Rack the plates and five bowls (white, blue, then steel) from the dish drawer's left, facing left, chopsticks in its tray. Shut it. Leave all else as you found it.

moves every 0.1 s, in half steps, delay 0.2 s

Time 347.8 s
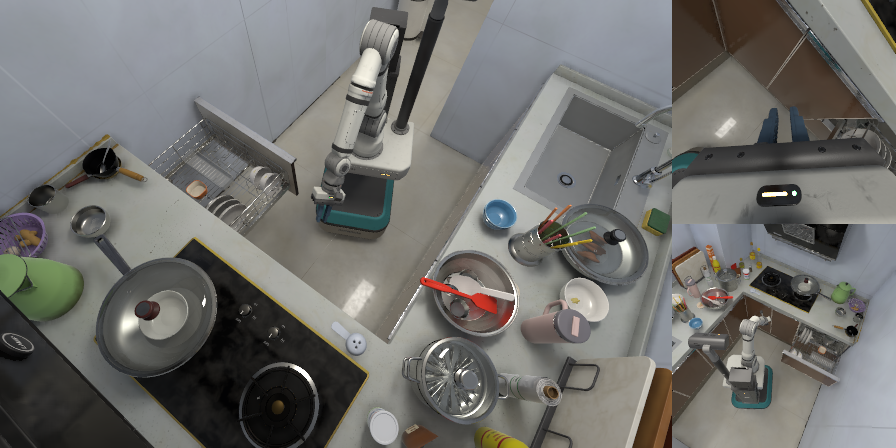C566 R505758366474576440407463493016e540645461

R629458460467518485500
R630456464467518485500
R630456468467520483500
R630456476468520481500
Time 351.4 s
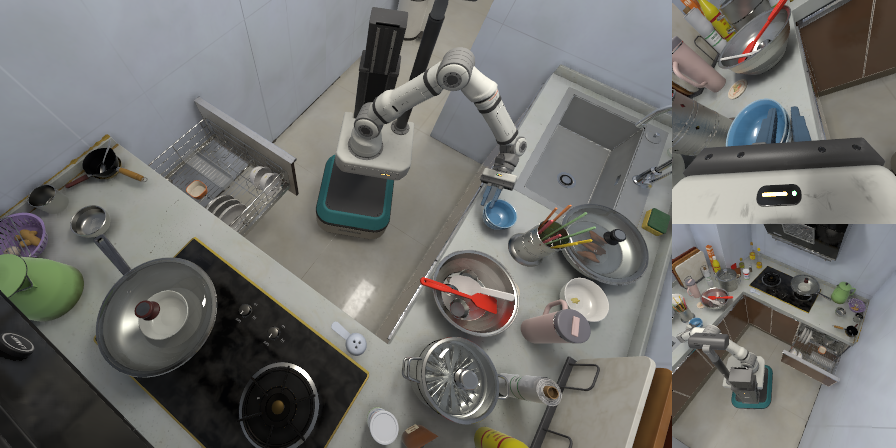C566 R648745378464546419425537555019e600662455

hold
hold
hold
hold
hold
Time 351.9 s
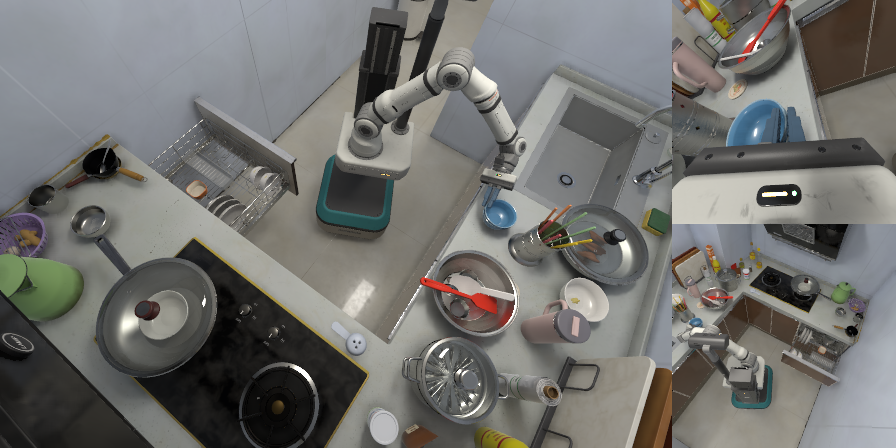C566 R648745378464546419425538555004e599662455

hold
R500498502500500500500
hold
hold
hold
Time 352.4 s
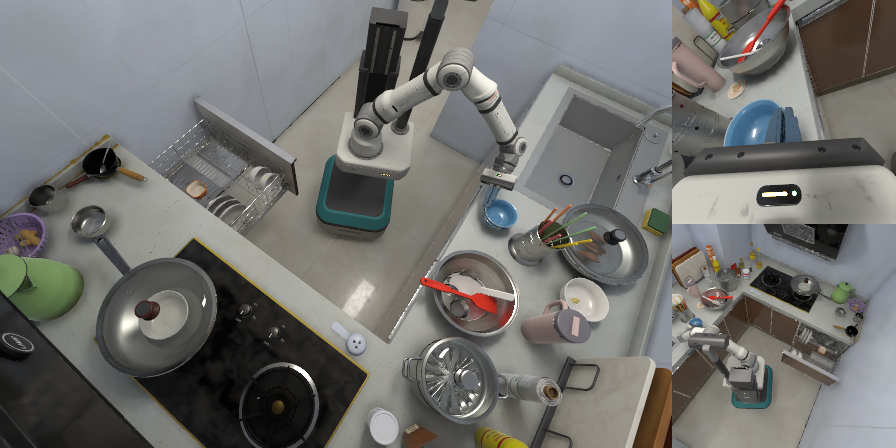C566 R648745378464546419425537555003e600662455

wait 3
R502496500
hold
R500498502
hold
hold
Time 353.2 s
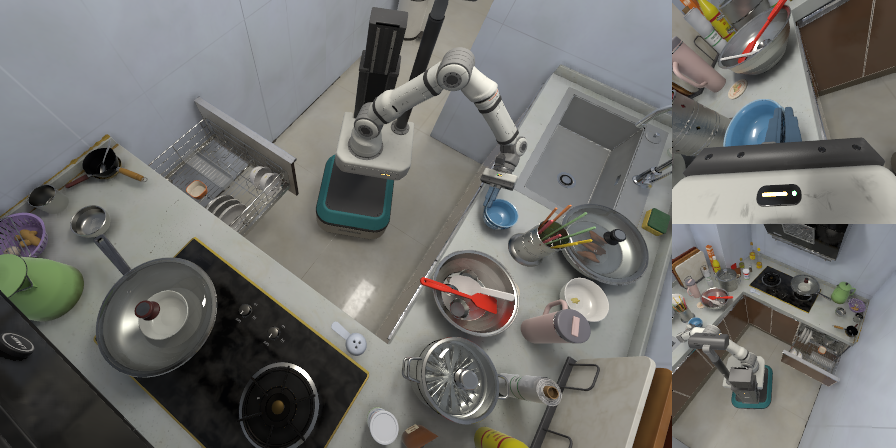C566 R648744378464546419425537555003e600662455

R498484500
R496464501
R486436502
R472412505
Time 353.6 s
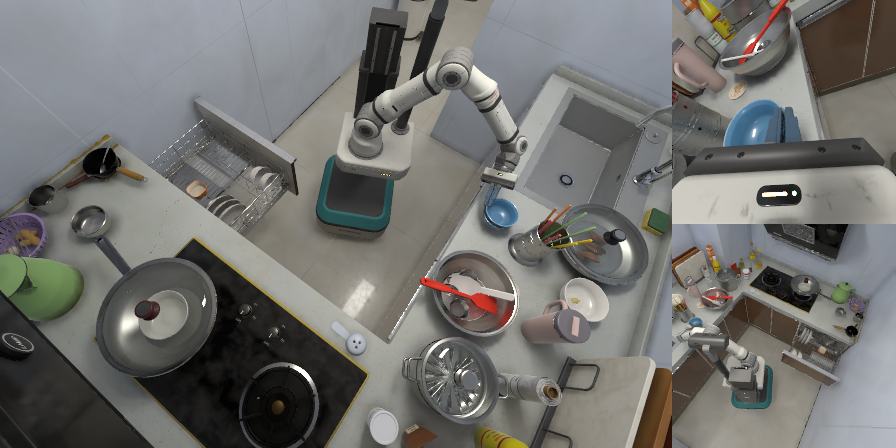C566 R648741378464546419425537555003e598661456

R453404498498500500500
R435410485498498502500
R414432462497498507500
R397458445498498511500
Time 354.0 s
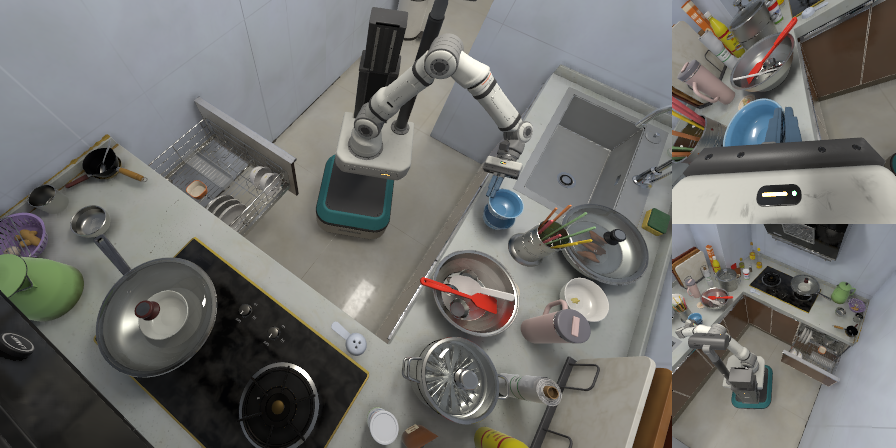C566 R638722377464546419425537554003e584653460

R385482434498496514500
R379496435498496514500
R374502442499494516500
R373506447501494518500
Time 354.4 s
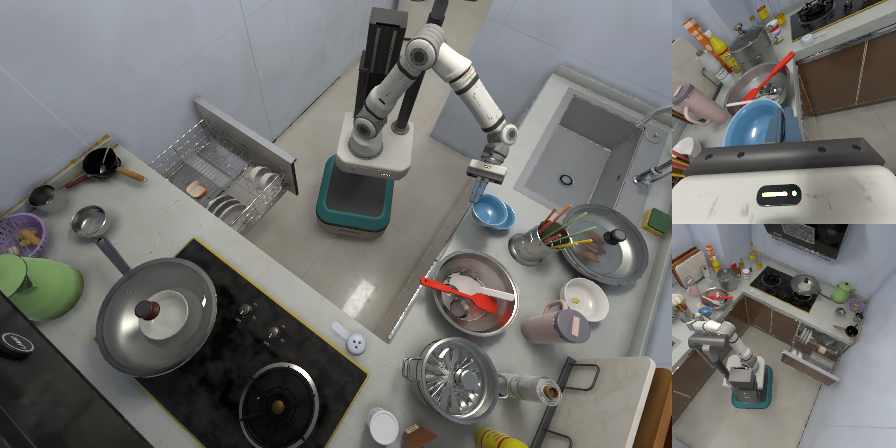C566 R614717364462542418420530552003e569648461

R369510456503494518500
R368514464505492517500
R366516474507492519500
R365520483510492521500
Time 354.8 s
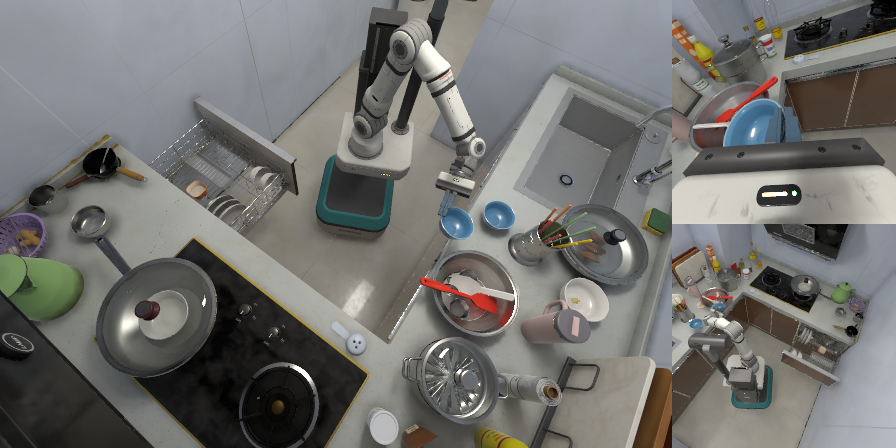C566 R586719354461539416414517548003e558645463

R366526490514490520500
R366530499516490520500
R365534507518488521500
R367538515520486521500
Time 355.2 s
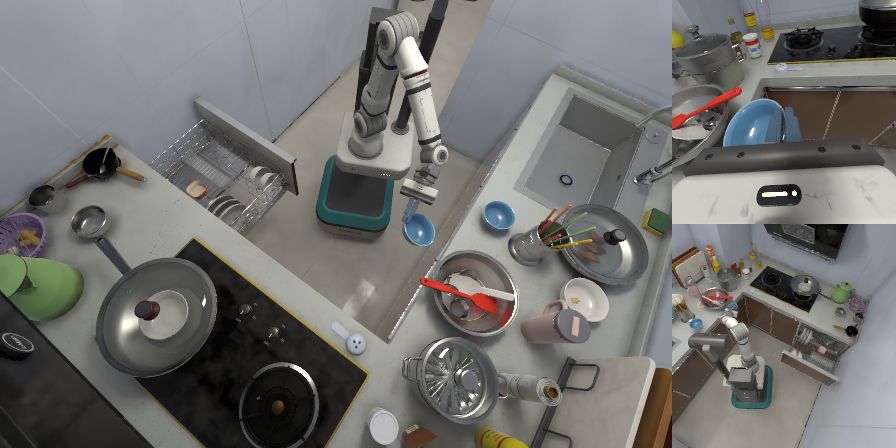C566 R557724352461541418409500542003e550644469

R370540524524486520500
R371544530528486522500
R374546536530486519500
R375548540533486517500
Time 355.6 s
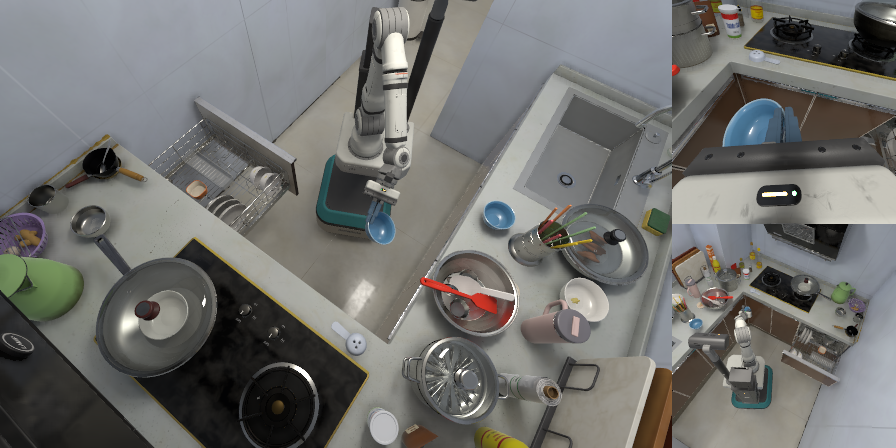C566 R529733356463550421407479530003e546644474

R376546546535484516500
R374544548535484516500
R375542552535484512500
R373540554536486510500
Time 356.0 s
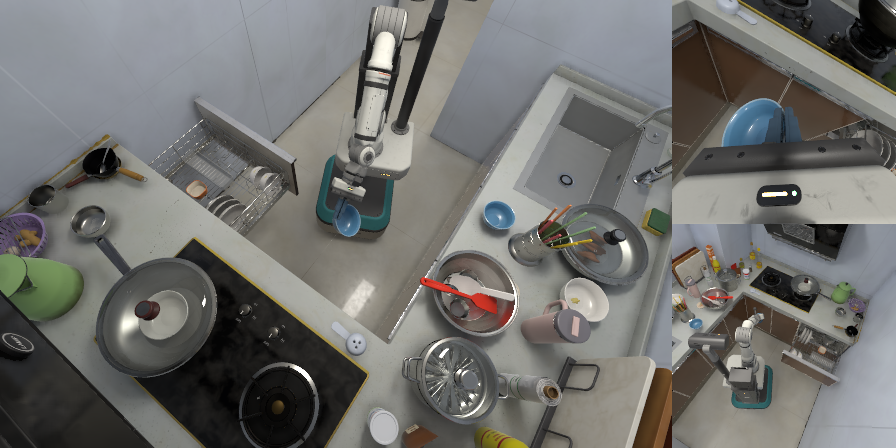C566 R502743366465564432408462511003e544644473

R372536558536488508500
R373532562536488506500
R373528566534490506500
R374524570531490505500
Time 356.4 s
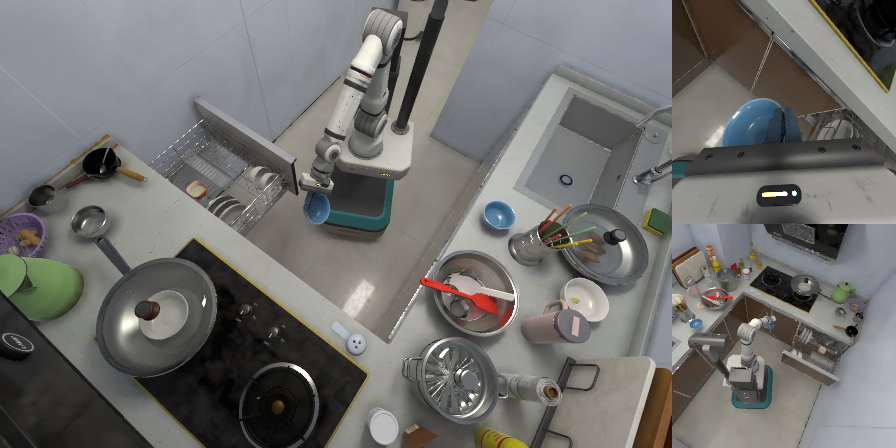C566 R475750379468578447410457490003e538644467

R377522576531492503500
R380518579531494503500
R382516581531494503500
R387514584529496501500
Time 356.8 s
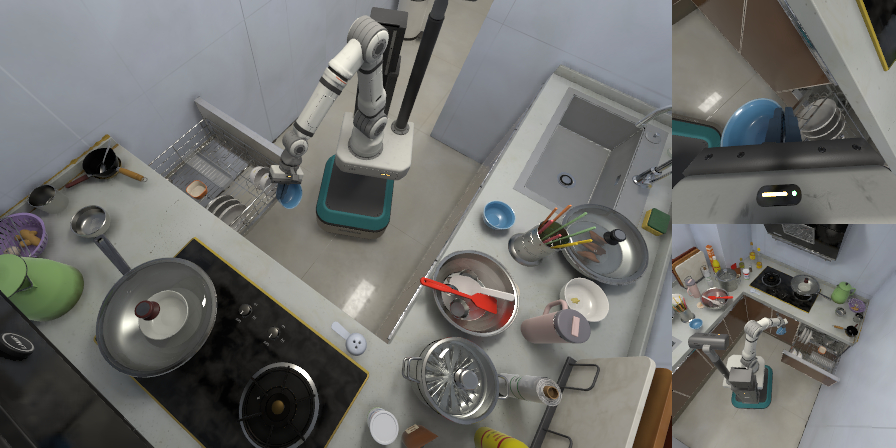C566 R449755395469588464413459474003e526647462

R390512590528498499500
R392512594526498500500
R395512597526498500500
R399512598526498498500
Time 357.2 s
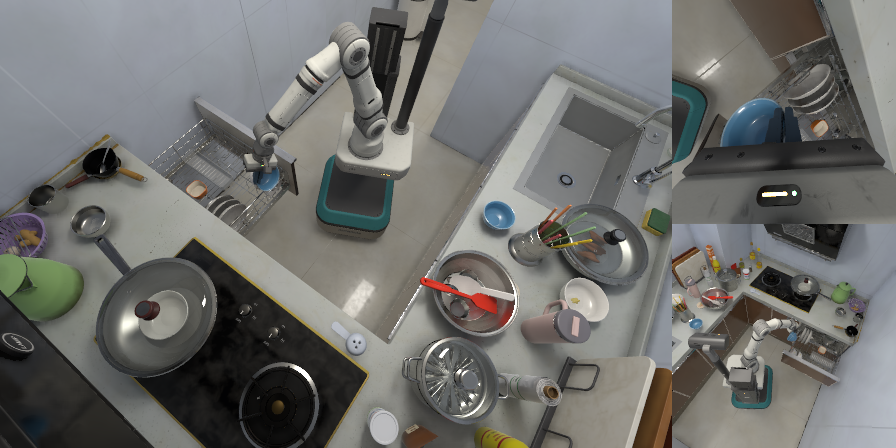C566 R426758414470594482413465464003e513651461

R407520599524500498500
R417532597522500498500
R430548589518500499500
R442564577516502499500
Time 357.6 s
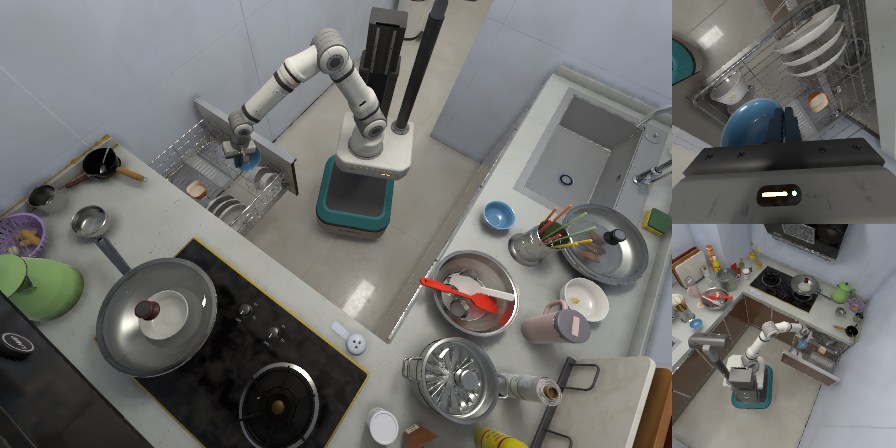C566 R406762436472596498413474458003e498657462

R458578560510502500500
R473586541506500501500
R486574527
R492552514
